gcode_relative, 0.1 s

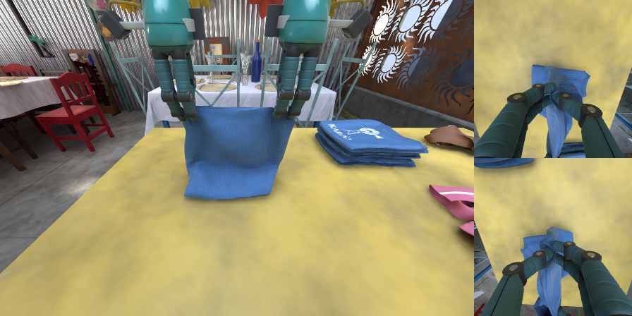R 474 -82 968, 7 2 -100, -100 1 -7, 0, tips 0 -7 146, 12 6 146, -12 5 147. L 472 86 966, 7 0 -100, 100 -1 7, 0, tips 0 6 146, 12 -4 147, -12 -7 148. Base. Head 0 35. Camera 196 0 1058, 82 0 -57, 0 -100 0

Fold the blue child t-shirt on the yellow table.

T1 G91 G1 X-11.7 Y-0.3 Z2.0
T2 G91 G1 X-10.8 Y0.9 Z3.2
